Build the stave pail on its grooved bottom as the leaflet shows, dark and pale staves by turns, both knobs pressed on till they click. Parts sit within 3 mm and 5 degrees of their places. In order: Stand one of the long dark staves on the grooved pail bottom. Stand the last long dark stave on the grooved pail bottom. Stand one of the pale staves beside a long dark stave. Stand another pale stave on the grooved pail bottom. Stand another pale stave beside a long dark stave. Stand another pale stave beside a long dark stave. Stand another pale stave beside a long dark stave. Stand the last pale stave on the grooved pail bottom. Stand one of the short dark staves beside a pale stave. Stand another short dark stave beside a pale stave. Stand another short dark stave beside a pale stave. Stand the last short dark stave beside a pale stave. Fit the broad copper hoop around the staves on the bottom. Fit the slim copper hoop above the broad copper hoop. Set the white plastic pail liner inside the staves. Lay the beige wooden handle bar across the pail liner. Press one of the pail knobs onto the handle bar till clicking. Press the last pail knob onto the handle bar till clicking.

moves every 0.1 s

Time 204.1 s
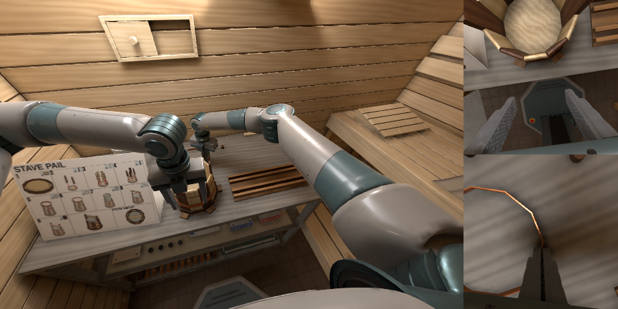C545 R467660397500600500594500466002e538566356 L468613314500600500597500523080e384541312

R500466500500498501500 L475502510503522500500
R501452501500495501500 L467504513504530500500
R501442502500490501500 L463504515504535500500
R501437502501484500500 L466504514504532500500
R501435502500479500500 L474502511503524500500
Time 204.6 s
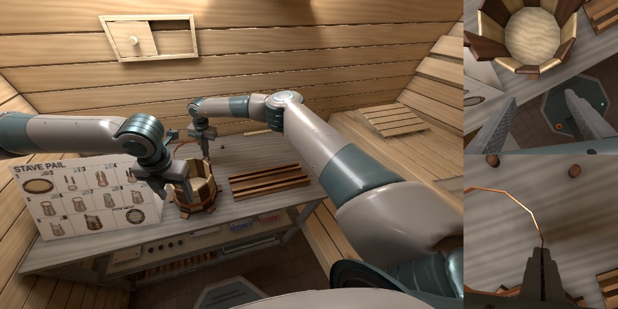C545 R468641398500600500597500476002e541556357 L456615319502600505599499484080e372544302

R500435500500475501500 L484501507502514500500
R499436498500472501500 L492500503501507501500
R499438495500469501500
R498441491500467501500
R498444487500466501500e503470496 L501499499501500500500
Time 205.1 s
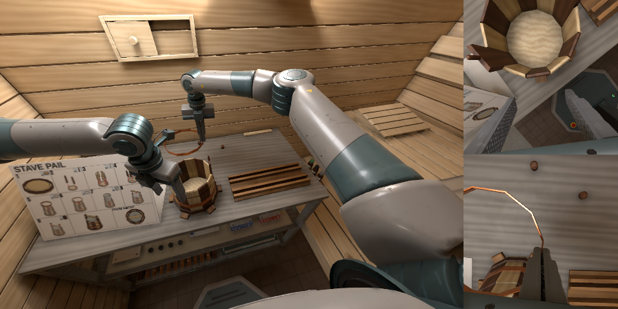C545 R467616397499600500598501517002e543542357 L451615321502600506596500471080e368545298

R498449481500464501500 Le499498499
R499455475500463501500
R499462468499462501500
R501470464499461501500
R501477460499461501500
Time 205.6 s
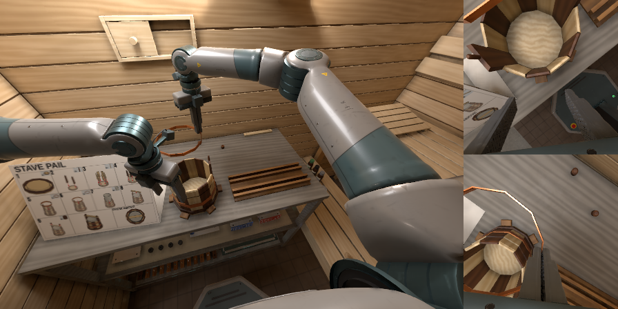C545 R466598387499600499575502566002e546531356 L451615321502600507596500471080e368544298

R502483460499461501500
R502488463499462501500
R502493469499467500500
R501497477499475500500
R501499484499485500500
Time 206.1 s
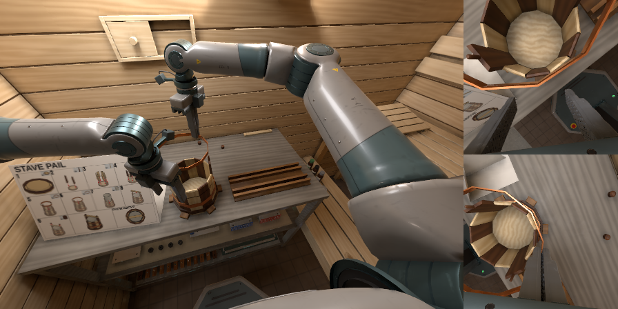C545 R466593374499600499534502594002e550529356 L451615321502600507596500471080e368544298

hold
hold
R502499498499499500500
hold
R501498499
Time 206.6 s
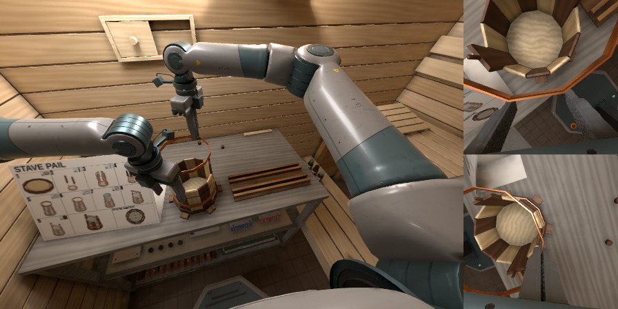C545 R466594372499600498527502596002e550530356 L451616321502600507596500471080e368544298

hold
hold
hold
R501499499499500501500 L501499500
L502499500
hold
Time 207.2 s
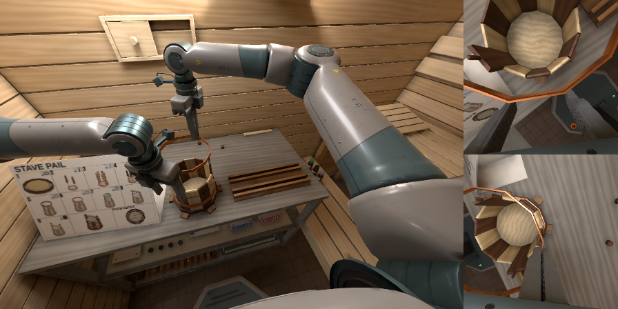C545 R466594372499600497527503596002e551530356 L451615322502600507596500471080e368544298

hold
hold
hold
R501505498500500499500 L502503504
R501513497 L504507508
R500524497 L504507508
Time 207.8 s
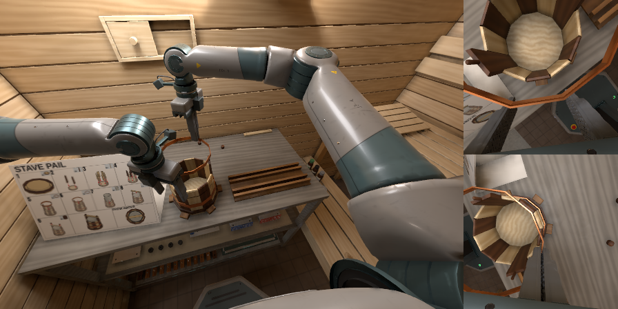C545 R466596372500600497527503596002e550531357 L452617323502600507596500471080e368545299

R500530498
R501534499
R501534499 L501500499500499500500
R501534498
R501534498 L501500500
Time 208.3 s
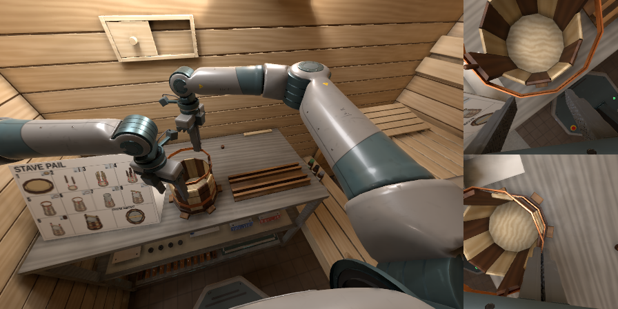C545 R466611371500600497527503596002e550539358 L452618324502600507596500472080e369546300

R501531498 L502503504
R501525499 L504506509
R501515498 L505506512
R501507497499500500500 L505504512
R500501494498500501500 L504501511
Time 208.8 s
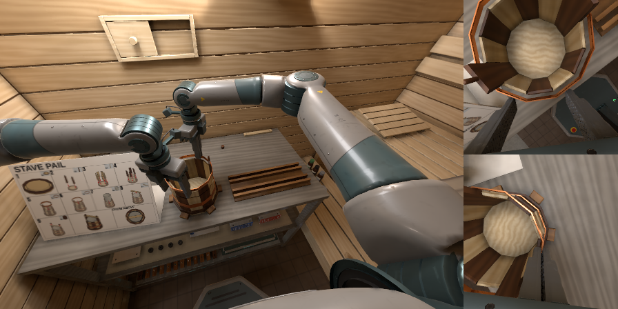C545 R466619371500600497527503596002e550544358 L454620328502600506596500472081e371547301

R499499492497500501500 L504499509
R498499490 L503498509
hold
R497499489
hold
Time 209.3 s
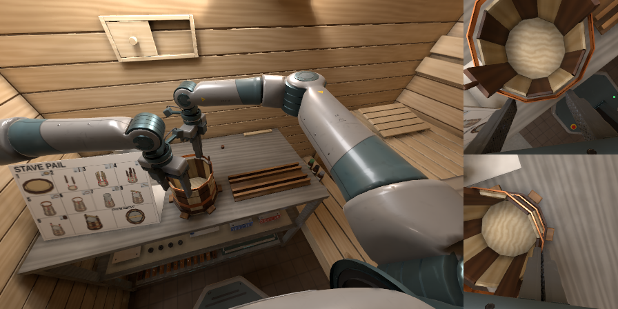C545 R466619372500600498528502596002e550545358 L454620329501600504596500471081e372548302

hold
R495499484496500501520
R494499480 L502497507
R495499484
hold
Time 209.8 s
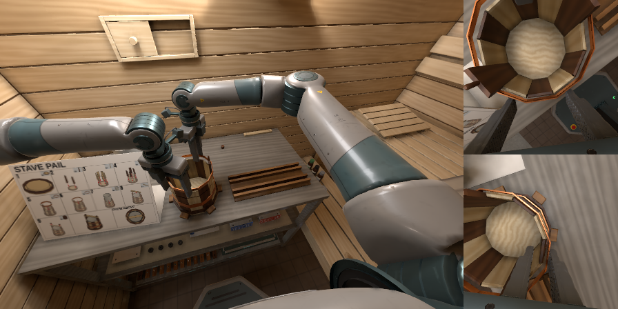C545 R465619369500600497528503596025e550544358 L454620329501600504596500471081e372548303

R497499488
R498500489 L502498506
R498505489 L503503507
R497512490 L503509507
R497520490 L502516507
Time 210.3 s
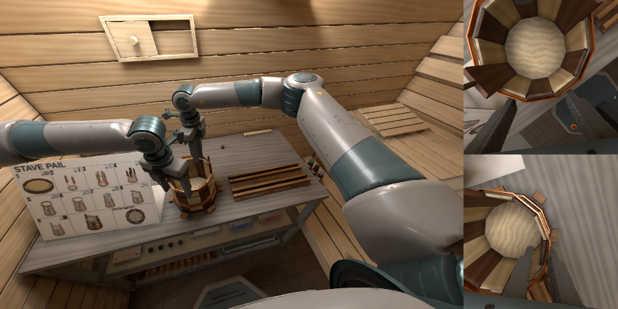C545 R465621369500600498528502596025e550545358 L454623329501600504596500471081e372549303

R497524490 L502521507
R497523489 L502520507
R498519490e496512500 L503516507
R498514489 L503511506
R498510489 L503507506
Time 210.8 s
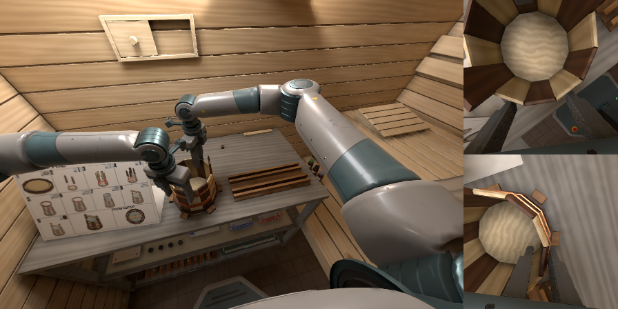C545 R465629369500600497528503596025e549549358 L454631328501600504596500471081e372554303

hold
R498503491 L502501506
R499500496498500500500 L501500500
R501499501499500500500 L499498495
R501498502500500500500 L499497494
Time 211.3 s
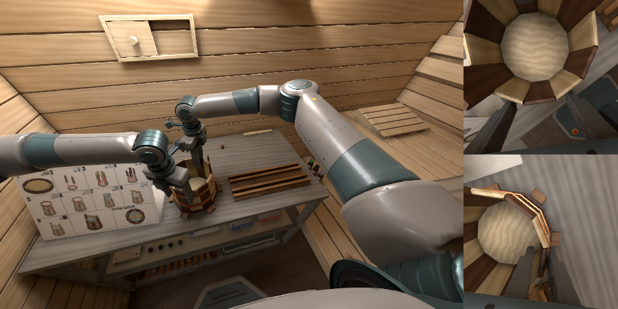C545 R465630369500600497528502596022e549550358 L453631328502600506596500472080e371555302

R502498501 L500497494
hold
hold
hold
hold
hold
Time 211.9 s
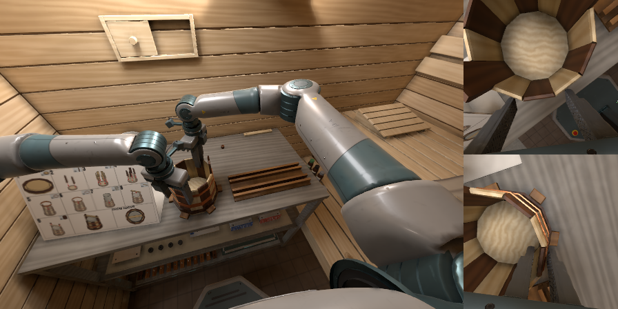C545 R466630370500600498528502596022e549550358 L453630327502600507596500472080e370555301

R501492499 L501491499
R501483499e498498500 L500480499e500485500
R501470499e499485499 L497461502e498473498
R501461500 L491446505500501500500e494462492
R503457506 L481435512499503500500e488460485
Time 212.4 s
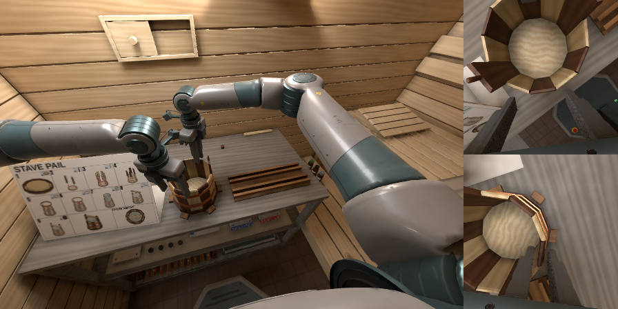C545 R466620370500600498528502596022e550545358 L451618328502600507596500471080e369547300

R504458515 L470432519499505500500
R508460532 L459437527499507501500
R511462547501500500500 L452444534499508501500
R513466556 L446454540499510501500
R514472557502500500500 L443462545499512501500
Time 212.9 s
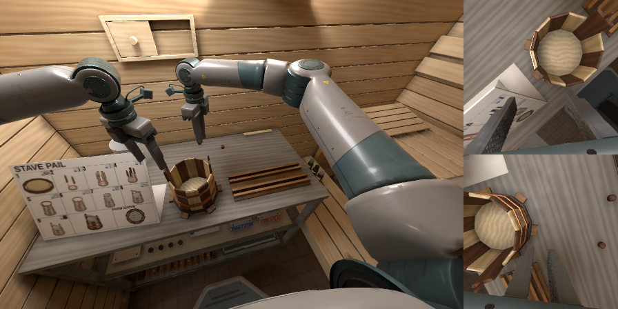C545 R469605386500600498528502596022e550537358 L433594342502600505592500461080e362535291

R512479546 L441473549499514501500
R509486533 L440483552499517501500e499500499
R505492518 L439496553499520502500e503505505
L440508554500522502500e507509511
L441521551500524503500e510514515
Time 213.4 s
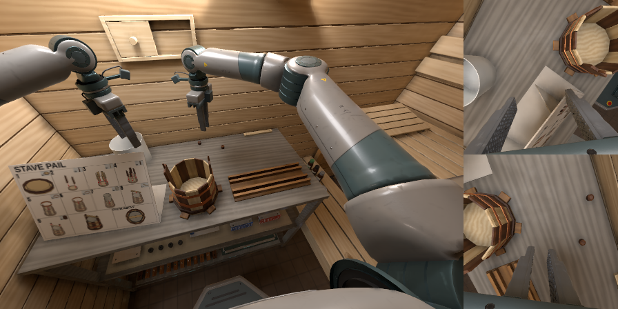C545 R472601397500600499528501596022e547536357 L408590363503600502578498438080e361535290

L442532548500526503500
L445542544500526503500
L447549540500525503500
L451552537500521503500
L455550533501516503500
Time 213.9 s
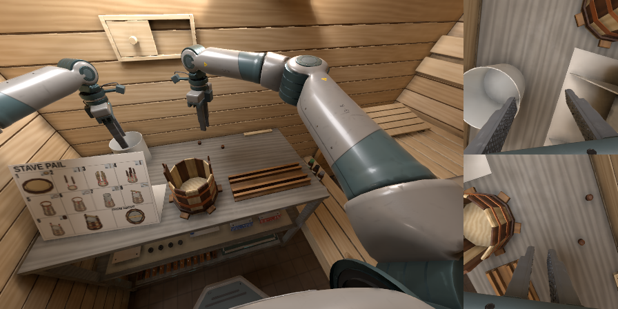C545 R472600397500600500528501596022e547535357 L385608381502600499553498415080e366544297

L466541526501510503500
L476529519
L488516511
L495508504
hold
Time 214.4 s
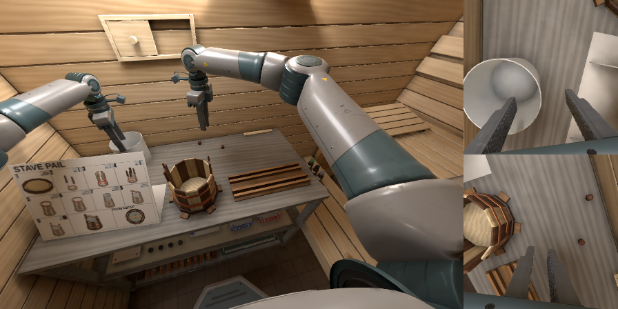C545 R472600397500600499528501596022e547535357 L377617387500600500547499412080e371550302

hold
hold
L502504500500500500460
L502510500500501500460
L502518500500501500460e506508505
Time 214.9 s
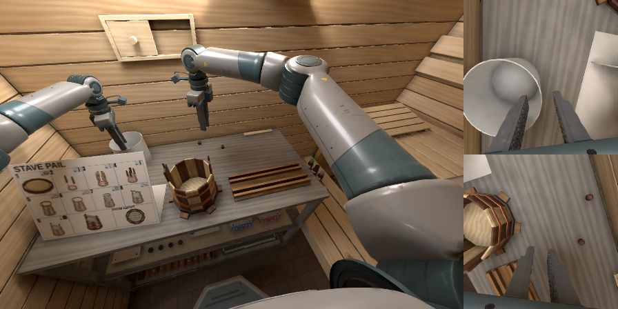C545 R472600397500600499528501596022e547535357 L377620388500600500547500412032e371551302

L502522499500501500489
L502522499
L502518499
L502511499
hold
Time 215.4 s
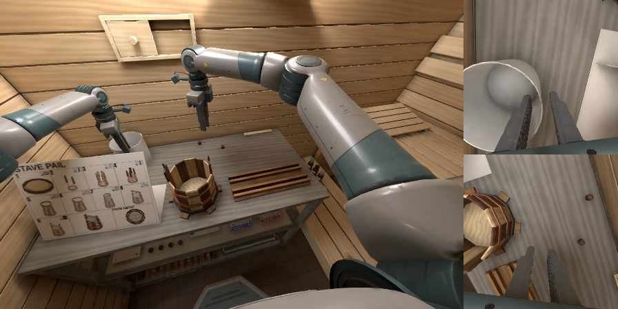C545 R472600397500600499528501596022e547535357 L377628388500600500546500411031e372555302

hold
hold
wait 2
L501498499500500500470
hold
hold
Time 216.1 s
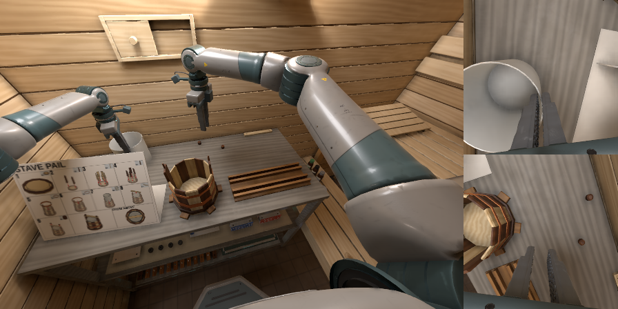C545 R472600397500600499528501596022e547535357 L377628388500600500546500411003e372555302

hold
hold
L502495498
L502489498
L505478497
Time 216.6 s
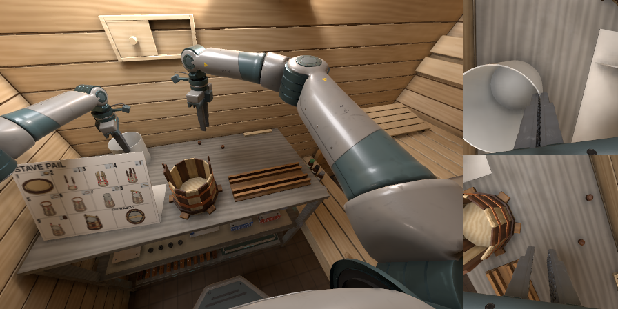C545 R472600397500600499528501596022e547535357 L377626387500600499546499411002e372555302

L509467496
L517457493501502501500
L526451489501503501500
L534451486501504500500e498474496
L538451484501504500500e500474499
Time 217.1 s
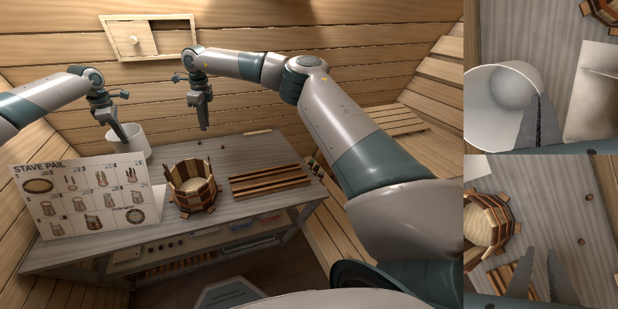C545 R472600397500600499528501596022e547535357 L386609384500600500543501410002e370547300

L540453483500505500500
L542453483500506500500
L544455483500506500500
L545455483500507500500
L545455483500507500500
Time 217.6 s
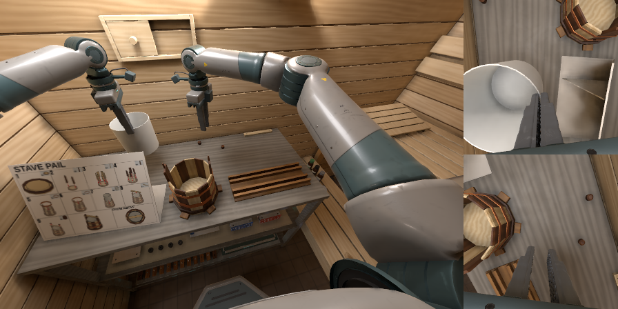C545 R472600397500600499528501596022e547535357 L403591378499600501536501407002e370537299

L545455483501508500500e513476507
L545456483501509500500e514477507
L545456483501510500500e516477508
L545457481501511500500e516475506
L545459479501511500500e517467503
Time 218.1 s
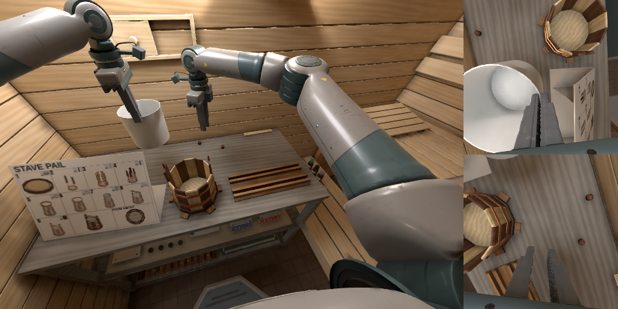C545 R472600397500600499528501596022e547535357 L421573371499600502523502403002e375527301

L545462474501512500500e515466500
L543465469501513500500e511472498
L542471462501513500500e507479497
L540477457501513500500e505484497
L539485453501511500500
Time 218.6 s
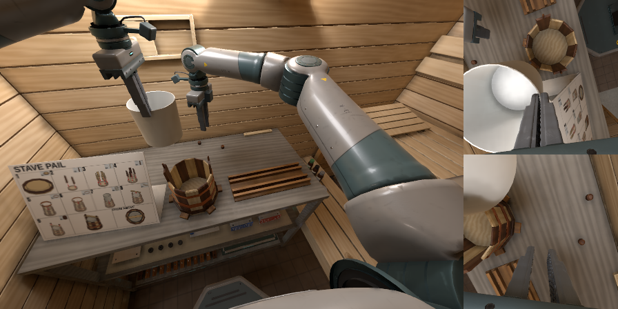C545 R472600397500600499528501596022e547535357 L438561357499600503505503400002e378515299

L539492451500509500500
L540498451
L541503452
L538505456e508493503
L534506462e509493504
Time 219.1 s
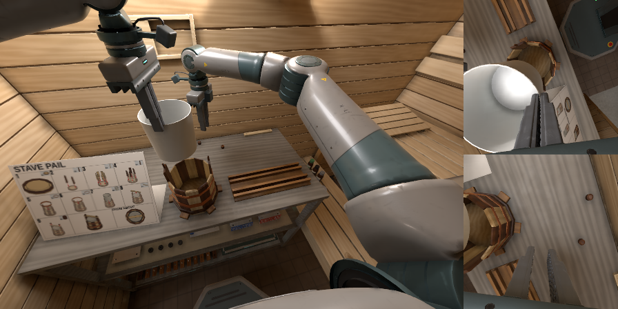C545 R472600397500600499528501596022e547535357 L454561338499600504498504400002e380511299

L526505471
L518504480
L510502488
hold
hold
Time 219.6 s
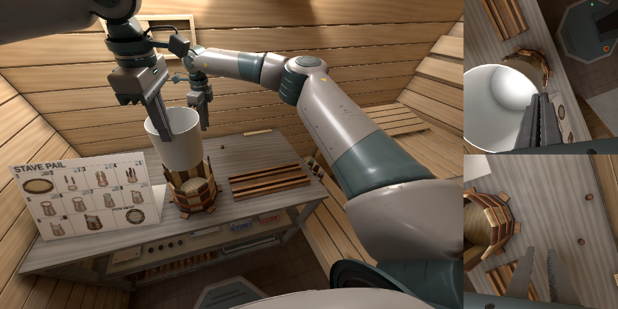C545 R472601397500600499528501596022e547536357 L460563332500600503499503400002e383510300

L501499499501501500500
hold
hold
hold
L501499500501501500500
L501501500
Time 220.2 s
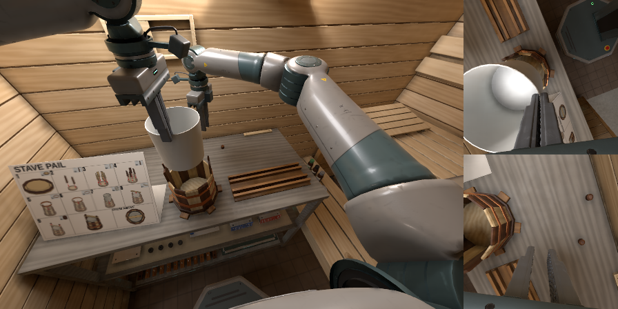C545 R472601397500600499528501596022e547536357 L460563332500600504497504400002e383510300

L501508500501502499500
L501516500
L501523499
L501528499
L501531499
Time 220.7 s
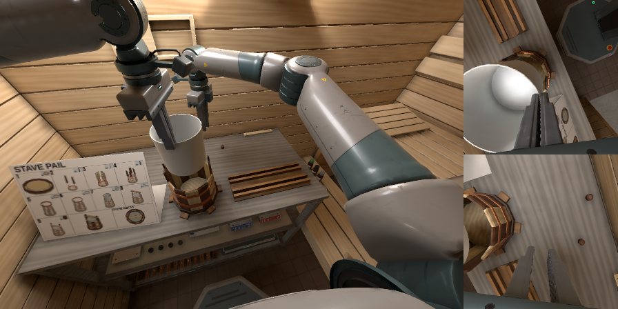C545 R472601397500600499528501596022e547536357 L460571332500600504496504400002e381514302

L501534499
L501536499e497520506
L501537498
L500533499
L501528498
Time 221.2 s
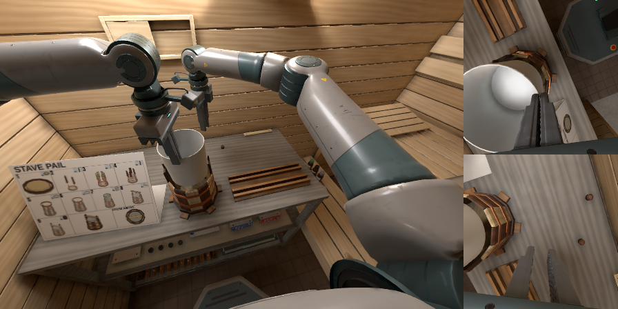C545 R472601397500600499528501596022e547536357 L460586332501600504496504400002e380522304

L501525499
L501528499
L501538499
L500548499
L500554499e501532507
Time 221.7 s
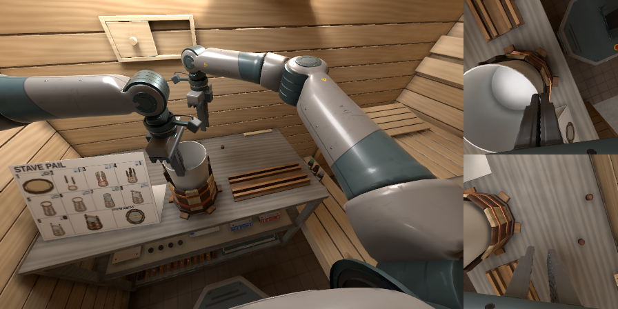C545 R472601397500600499528501596022e547536357 L460602333500600504496504400002e379531306

L501555499
L501547498
L501537498
L501526498
L501518498
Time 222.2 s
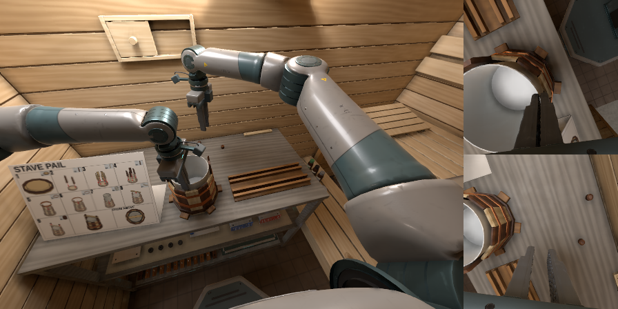C545 R472600397500600499528501596022e547535357 L461619332501600504496504400002e379543308

hold
hold
L500500500
hold
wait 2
L501500499500500500524
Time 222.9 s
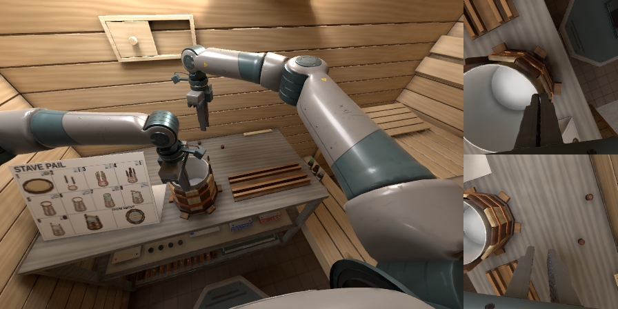C545 R471600397500600499528501596022e547536357 L460621333500600504496504400002e379544308

hold
hold
hold
R504499499 L500495499
R510499501 L500488499
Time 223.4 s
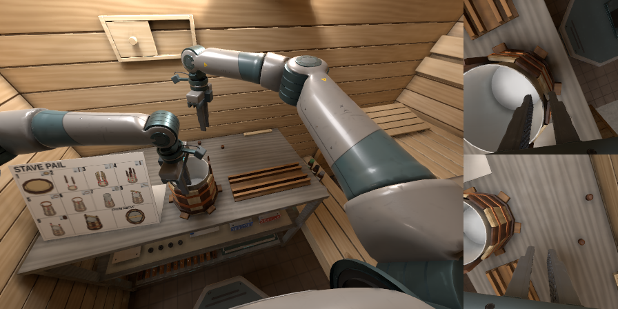C545 R472601397500600499528501596022e547536357 L461621332500600504496504400026e379544308

R522499504 L500478499
R536499507 L501466499499500500500
R547498510 L501463498498500500500
R554498512 L502466498497500500500
R549499511500500499500 L502476497497500501500
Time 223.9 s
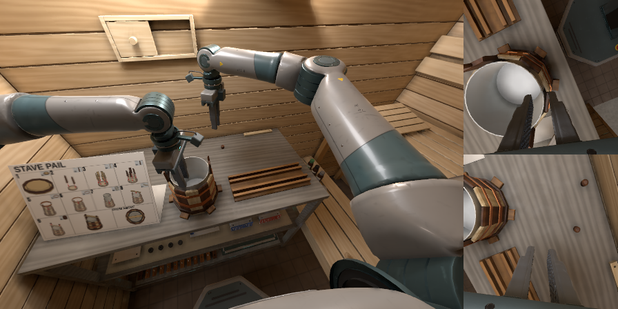C545 R486600401499600500528500596022e560536358 L460609332501600502496502400026e379537307

R538499508
R523499504
hold
R504499500 L499499499
L499499499
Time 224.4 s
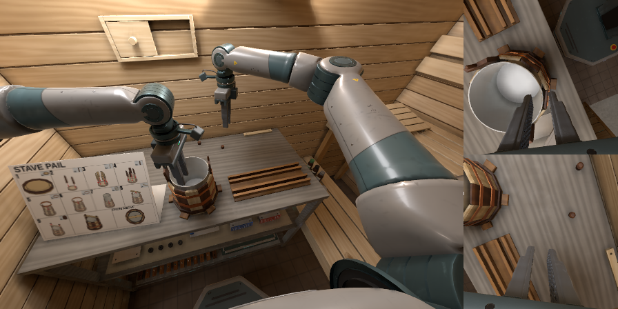C545 R496600403500600500528500596022e567536357 L461606332500600500496500400026e380535307

R501499499
hold
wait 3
L499500499
hold
hold
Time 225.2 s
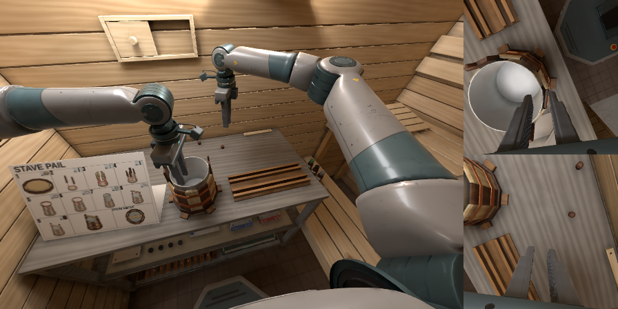C545 R496600404501600500528500596022e567536357 L460606332500600500496500400026e379536307

hold
B500500501
B500500507
B500500519
B500500533
L498499498 B501499546
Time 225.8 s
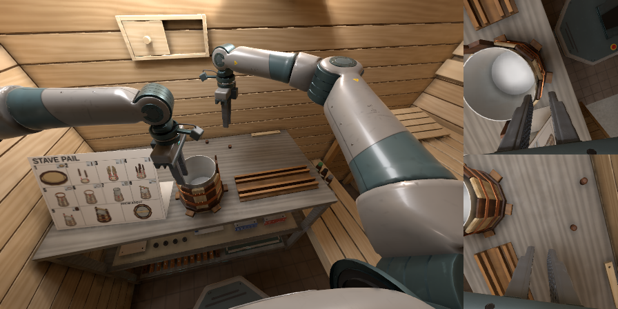C545 R496601404500600500528500596022e569536356 L460606332499600500496500400026e380536309

B501499556
B501500564
B501500570
B501499574
B501499574
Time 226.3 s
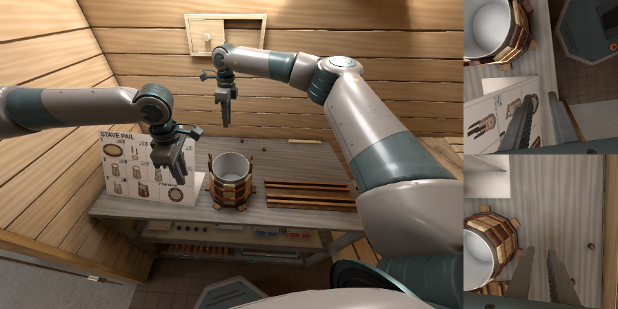C545 R496601403501600499528500596022e571536355 L460606332500600500496500400026e382536310

B501500571
B501500566
B501500558
B500499547
B500500535
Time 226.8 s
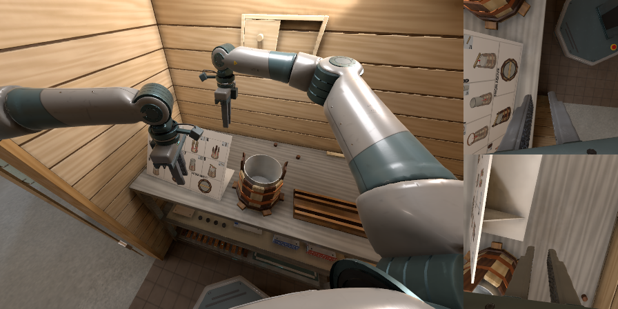C545 R496601403501600499528500596022e570536356 L460606332500600500496500400026e381536309

B500500522
B500500509
hold
hold
hold
